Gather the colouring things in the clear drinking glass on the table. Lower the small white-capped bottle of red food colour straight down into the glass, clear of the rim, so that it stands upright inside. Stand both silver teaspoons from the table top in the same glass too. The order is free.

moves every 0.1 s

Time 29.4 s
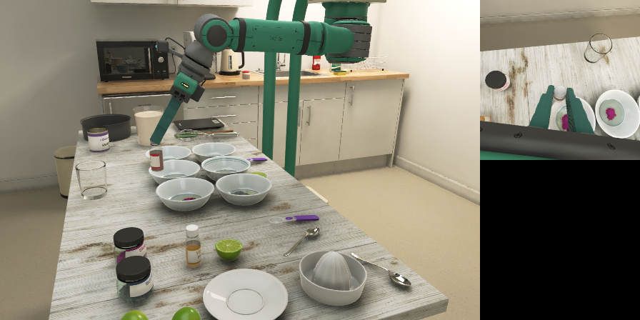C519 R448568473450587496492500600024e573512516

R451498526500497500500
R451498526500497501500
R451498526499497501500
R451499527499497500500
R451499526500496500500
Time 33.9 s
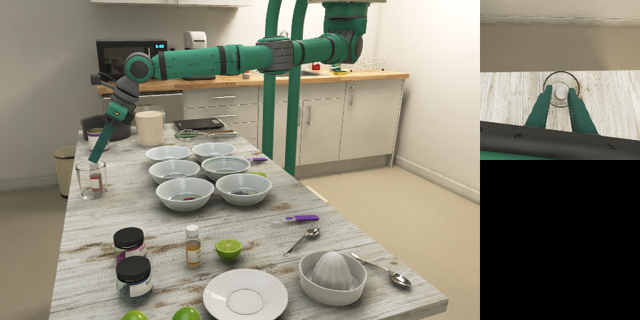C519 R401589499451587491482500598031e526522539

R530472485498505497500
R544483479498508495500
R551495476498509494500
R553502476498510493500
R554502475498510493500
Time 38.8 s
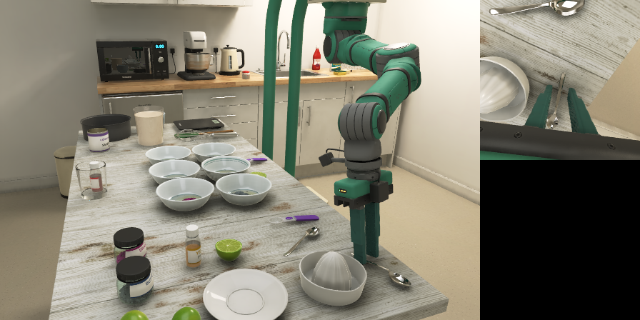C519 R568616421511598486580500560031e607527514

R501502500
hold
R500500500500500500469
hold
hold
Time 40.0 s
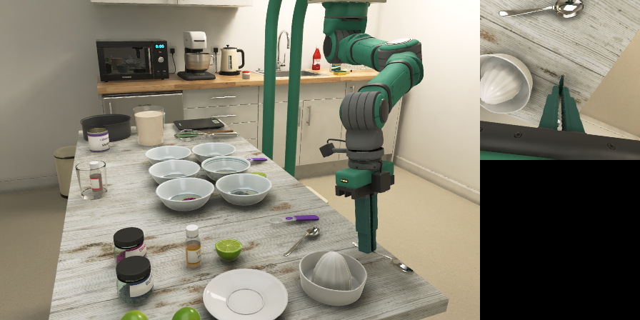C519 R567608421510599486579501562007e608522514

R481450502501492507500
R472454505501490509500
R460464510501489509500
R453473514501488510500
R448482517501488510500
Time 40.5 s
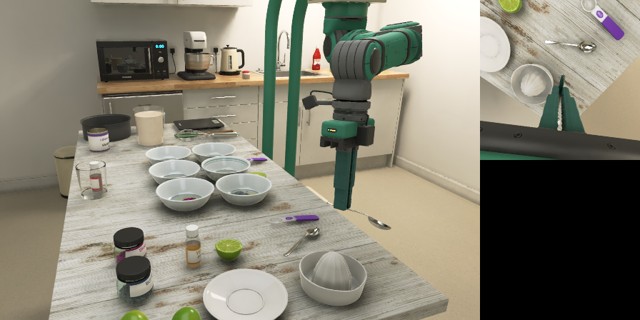C519 R550587425497599488565511575007e606512514

R447488517501488511500
R445491518501488512500
R446491519501488512500
R446490519501489512500
R446490519501489512500
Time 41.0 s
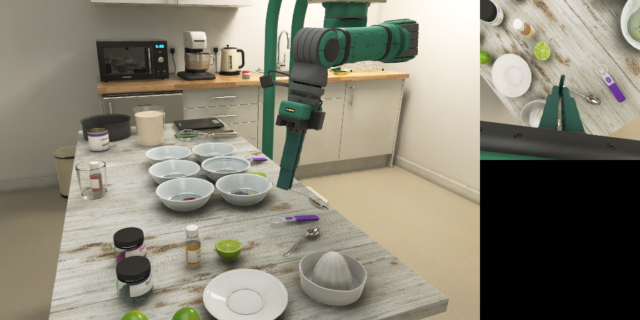C519 R522581434480597487544521588007e603511514

R446489519501489513500
R446489520501489513500
R447489521501489513500
R447489521501489513500
R447488521502490513500
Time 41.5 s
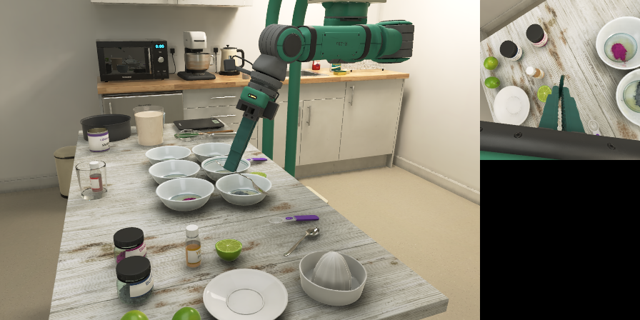C519 R493575445461591483519526595007e600512513

R447488521502490514500
R447489521501490514500
R448490522501490514500
R448490522502491513500
R448490522503491513500
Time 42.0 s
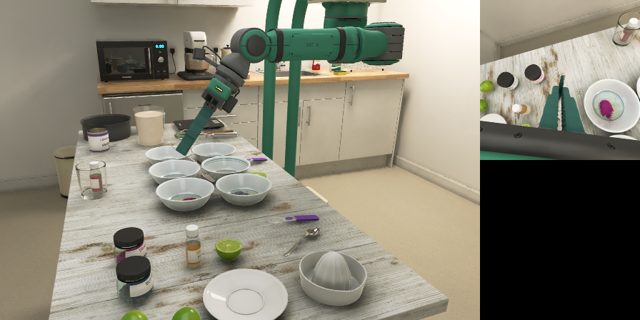C519 R465569456444580477495525597007e593513513

R448491523503491514500
R449491523503491514500
R449492523503491514500
R448492524503492513500
R449493524503492513500
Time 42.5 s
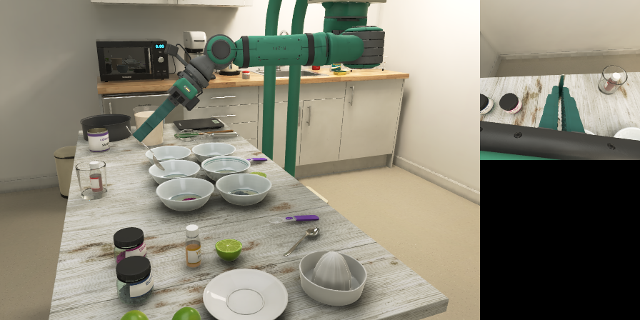C519 R437565469431566471474515595007e580516514

R449493523504492514500
R449494524504492514500
R449495524505492514500
R449495524505492513500
R450497523505493513500
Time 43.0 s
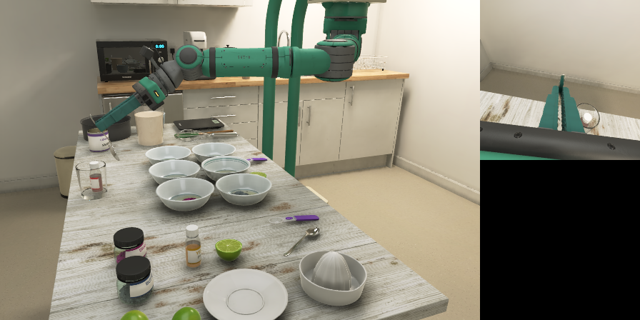C519 R410562481421551465459498591007e562525518

R452499524504494511500
R456503521504495509500
R467508515
R480512507
R492508502500500501500
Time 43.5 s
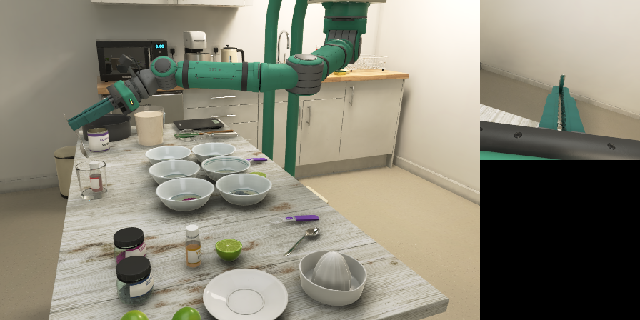C519 R390565491418543462453488588007e545535527

hold
R501500499
hold
hold
R500500500
R500504500
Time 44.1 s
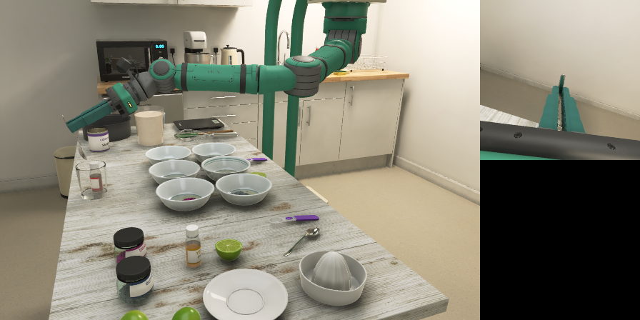C519 R390566491418543463454488588007e545536527

R501512500e500505501
R501521500e501510502
R501528500e500516503
R500531501e500519504
R501532501e499520505
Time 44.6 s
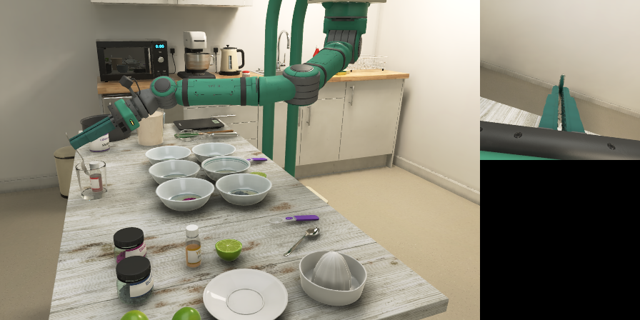C519 R390579491418543463454488588007e545542529

R501528500e499518505
R501524500e499515505
R500519501e499512504
R500515501e499509504
R500510500e499506502
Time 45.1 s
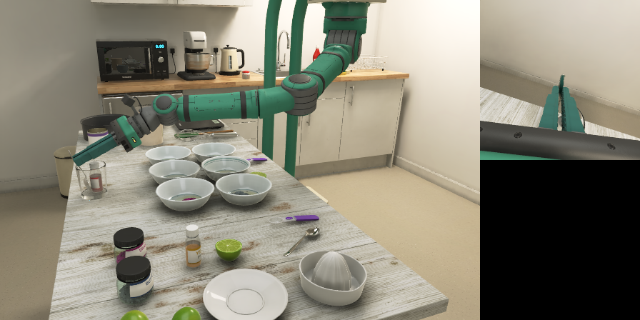C519 R390590491418543463454488588007e544550531

Re500503501
hold
hold
R500499500500500500521
hold
hold
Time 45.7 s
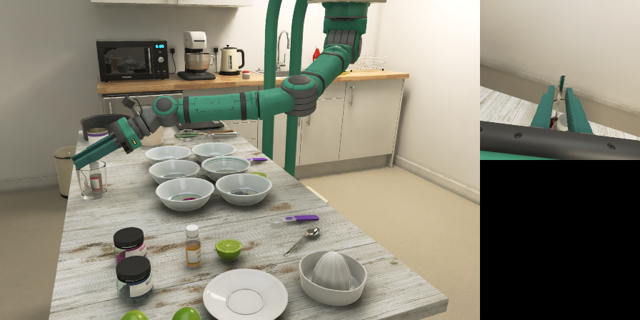C519 R390591491418543463454488588028e544551531

hold
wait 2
R508492503
R515482507
R517467506501499498500e517480485
R517458505503498495500
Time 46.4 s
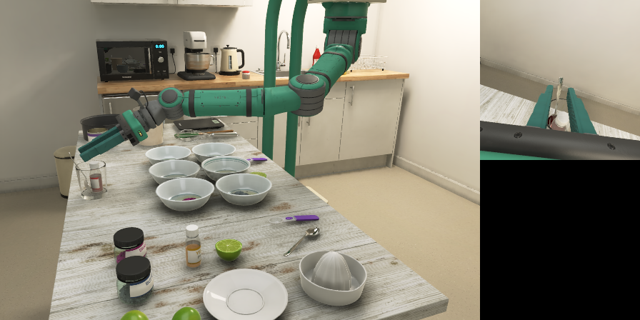C519 R395583493418544462453488587028e550548527

R528461495505498493500
R539474486506498491500
R548490477506497490500
R551501476506497490500
R554507473506497491500e535484487
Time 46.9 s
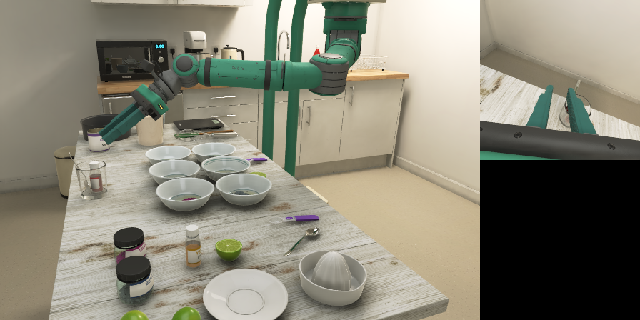C519 R415572486428559463447487584028e563533519

R553508474506497491500
R553508473507497490500
R553508474507497490500
R554507473506497490500
R553507474506497490500
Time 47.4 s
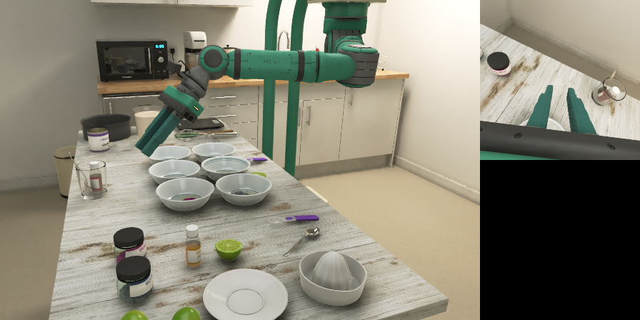C519 R444576472441573467440488579028e581527514

R553507474506497490500
R553507474506497490500
R553507475506497491500
R553507475506497491500
R553507474506497490500
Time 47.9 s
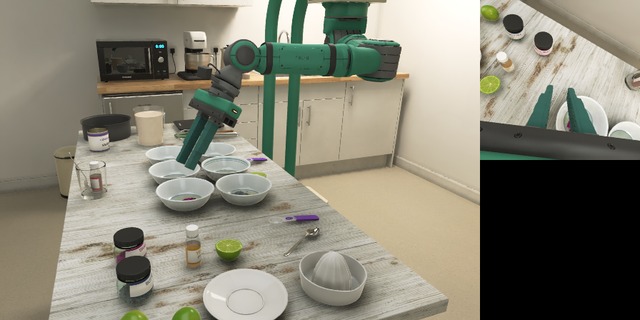C519 R472580458456585473434490575028e594523513

R552507474506497490500
R553507475506497490500
R554507475506496490500
R553507475506496491500
R552507474506497491500
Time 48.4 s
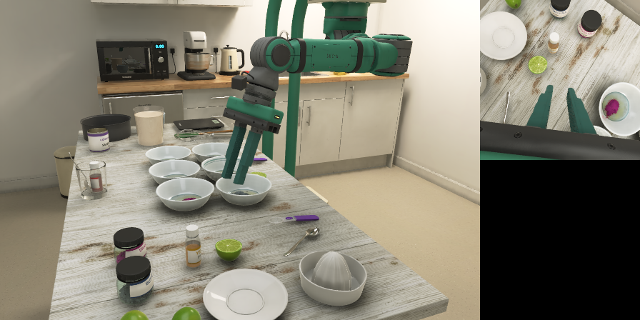C519 R500584445473594481428493570028e600520513

R553509474506497490500
R551512476506497490500
R547522478505497490500
R540533480505497491500
R527543486503498493500
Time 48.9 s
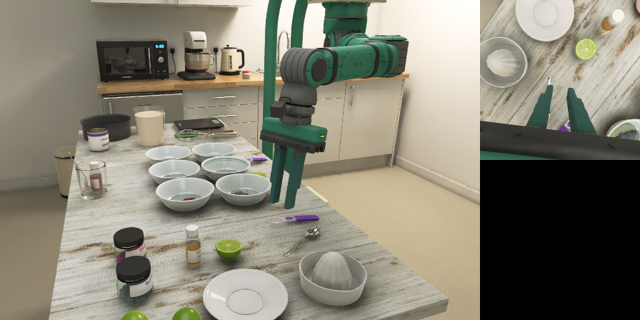C519 R526594433489599491424498565028e596521513

R517548492502499496500
R507541496
R503530498
R500515500
hold
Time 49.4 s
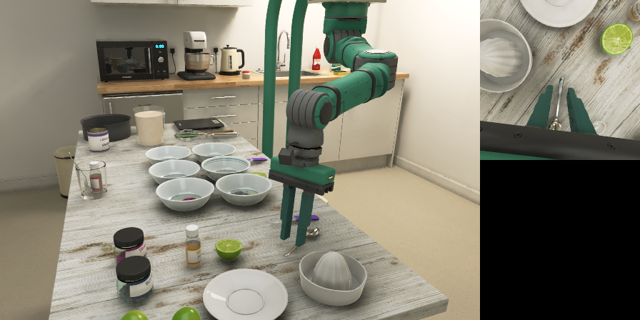C519 R530612430493599493424499565028e592531514

hold
hold
R501505500
R502511501
R502514501
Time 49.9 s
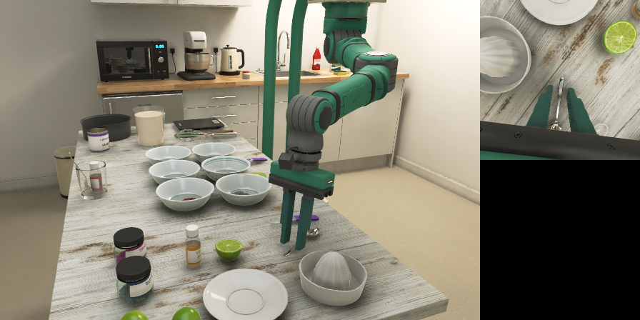C519 R531615431493599492424499565028e593532514

R501512501
R501507500
hold
hold
R500500500500499500472
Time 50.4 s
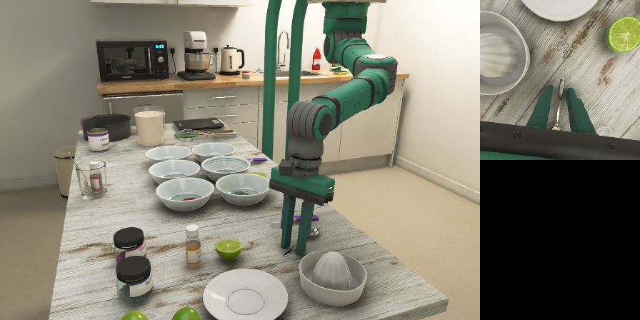C519 R531617431493599492424499565028e593533514

hold
hold
hold
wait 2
R500488500
R499475501500501500500
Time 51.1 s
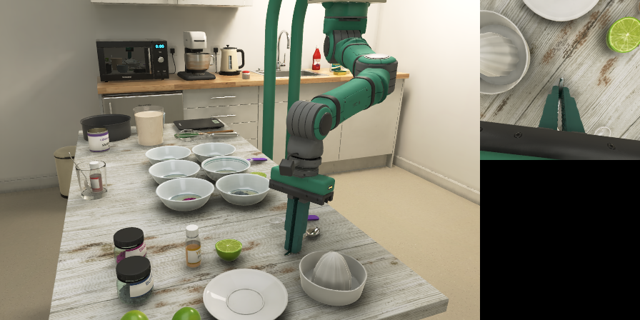C519 R531616431493599492423499564007e593533514

R495460503499504503500
R490453507500508506500
R481449511500510509500
R471454515500511510500
R462461519499512511500
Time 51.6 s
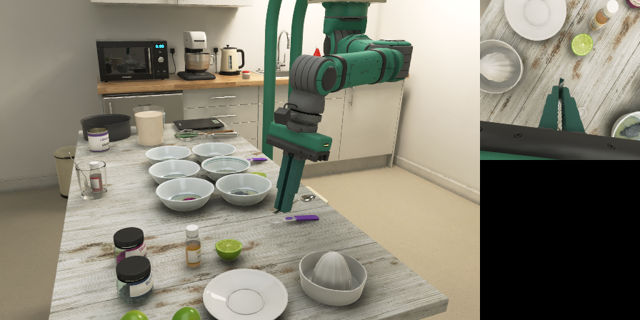C519 R523592435481598492433493574007e601522513

R455470522499512512500
R450478524499511512500
R447484526499511513500
R447486527499511514500
R447486526498510514500
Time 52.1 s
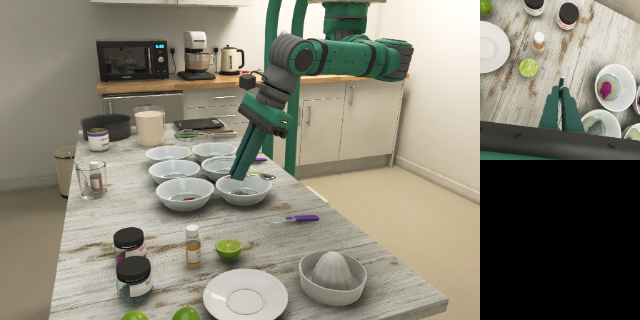C519 R497580448458591496453482586007e600524513

R447486526498510514500
R448485527498510515500e491519501
R448485527497509515500
R448485527497508515500
R448486527496508516500
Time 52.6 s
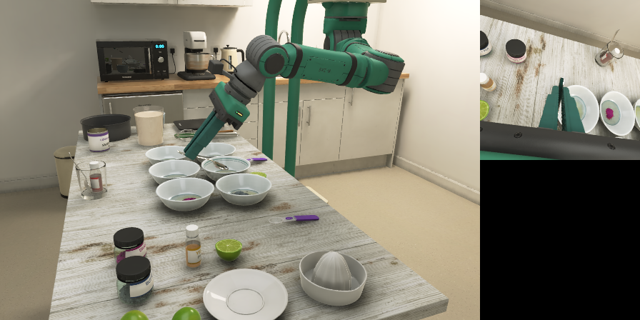C519 R469573462436577501474477594007e594532514

R448486528496508516500
R449486527495508516500
R448486528495508516500
R449487528494506517500
R449488529494506517500
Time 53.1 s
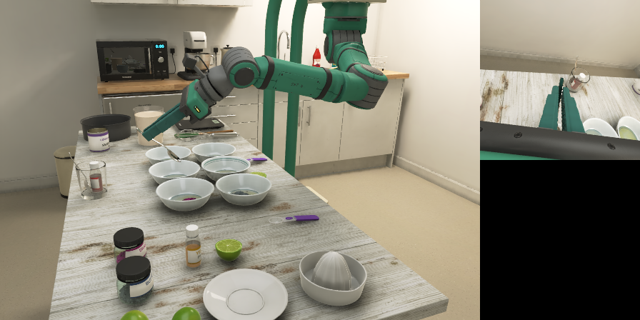C519 R441565477417556506494481598007e585543516

R450489528493506517500
R449490528492505516500
R450491529491504516500
R450492530490504516500
R451494530490504516500
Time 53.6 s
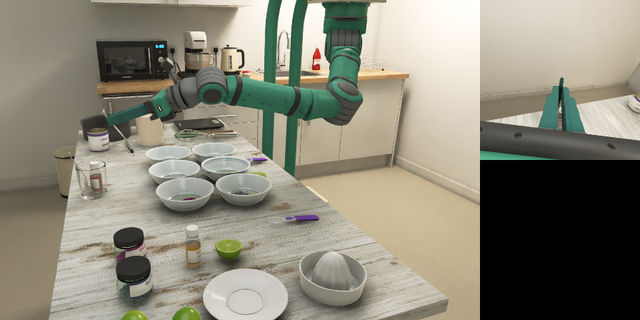C519 R414560493405531508507497600007e570555522

R452496530489503516500
R453499528490502514500
R456502526491501511500
R467508517494501506500
R480512508
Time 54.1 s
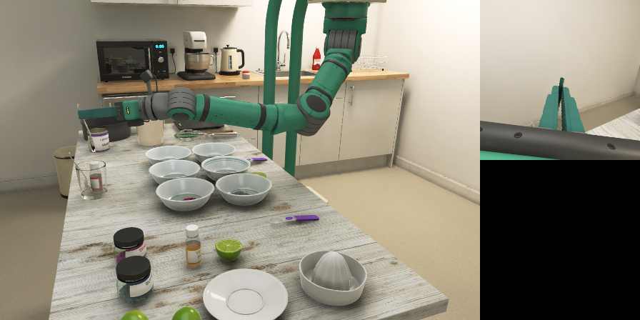C519 R391561506401512509511515598007e551565533

R491509502500500501500
hold
hold
hold
R500508500
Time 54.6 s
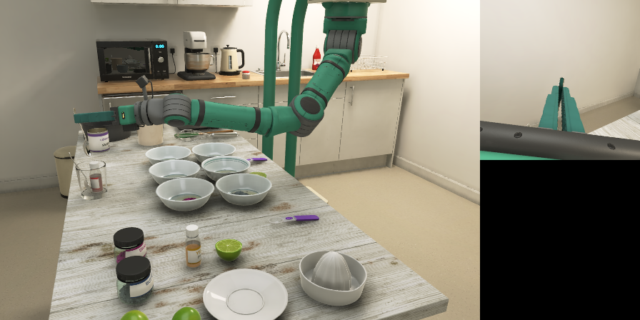C519 R389563507401511509511516598007e549567535

R500517500
R500526500
R501530499
R501532499
R501532499
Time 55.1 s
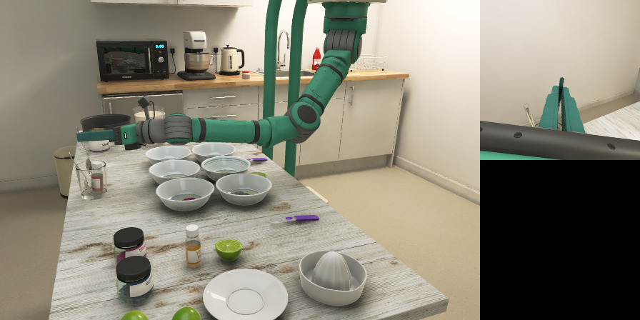C519 R389578507401511509511516598007e547573540

R500527500
R500522500
R500517500
R500513500
R500507500
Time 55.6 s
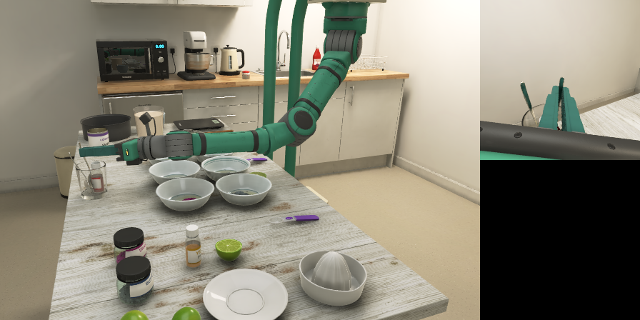C519 R389588507401511509511515598007e545578545

hold
hold
hold
R500500500500500500513
hold
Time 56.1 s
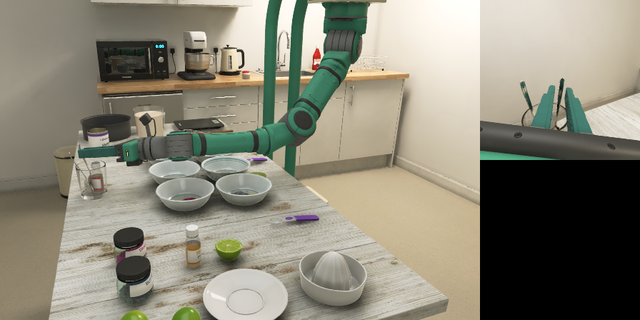C519 R389589507401511509511516598020e545578545

hold
hold
hold
hold
R509495499500500500504
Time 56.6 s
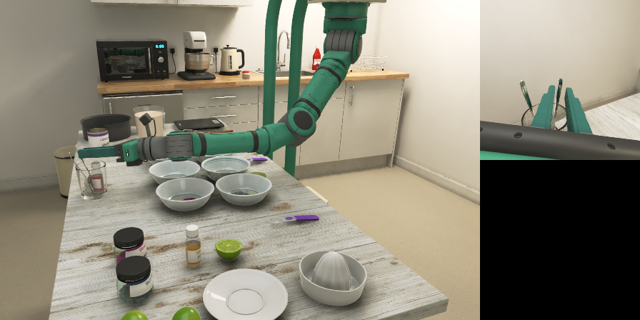C519 R389588507401511509511515598020e545578545

R517489498500500499538
R526479496499499497500
R529470498499499494540e538486472
R529465498499499491540
R525466499499499490540
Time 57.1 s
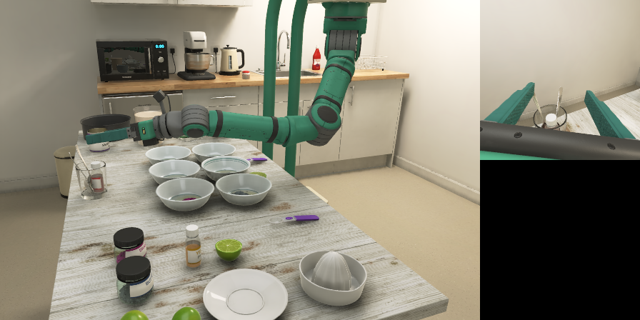C519 R402575506402521506510516598112e562573533

R520472498500499492500
R513481499500500494500
R506491500
R502496500
hold
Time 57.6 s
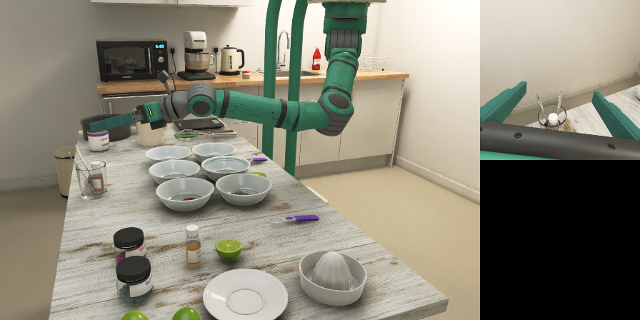C519 R407568505404528506510516598128e568563526

hold
hold
hold
hold
hold
